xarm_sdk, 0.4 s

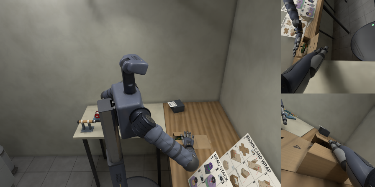R 455 32 -4, 11 48 -87, 44 76 48, 29, tips 53 105 74, 27 143 97, 5 154 101, -17 145 98, -40 123 85. L 210 247 -15, 23 19 -95, -38 92 9, 30, tips 56 -104 74, 27 -144 97, 4 -153 102, -17 -145 97, -40 -123 85. Base. Camera -97 -982 1192, 18 83 -52, 97 -25 -6
right.set_servo_cartesian([455.3, 32.0, -4.2, 151.4, -7.1, 154.2])
right.set_gripper_position(254)
right.move_thumb(52.7, 105.0, 74.2)
right.move_index(27.1, 143.4, 97.2)
right.move_middle(4.6, 153.9, 101.2)
right.move_ring(-17.3, 145.0, 97.7)
right.move_little(-39.8, 123.1, 85.4)
left.set_servo_cartesian([210.2, 247.1, -15.3, 174.6, 16.7, -159.2])
left.set_gripper_position(263)
left.move_thumb(55.6, -103.7, 74.4)
left.move_index(27.2, -143.9, 96.7)
left.move_middle(4.3, -152.9, 101.7)
left.move_ring(-17.2, -145.0, 97.4)
left.move_little(-39.6, -122.8, 85.0)
base.move(0.0, 0.0, 0.0)

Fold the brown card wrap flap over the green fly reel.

right.set_servo_cartesian([454.6, 31.2, -11.7, 152.0, -7.2, 154.3])
right.set_gripper_position(238)
right.move_thumb(56.5, 103.7, 74.2)
right.move_index(26.1, 142.4, 97.2)
right.move_middle(4.6, 148.0, 108.2)
right.move_ring(-17.8, 144.7, 97.5)
right.move_little(-39.7, 122.9, 85.0)
left.set_servo_cartesian([231.2, 240.2, -16.9, 174.6, 16.6, -159.2])
left.set_gripper_position(260)
left.move_thumb(55.7, -103.7, 74.4)
left.move_little(-39.6, -122.9, 84.9)
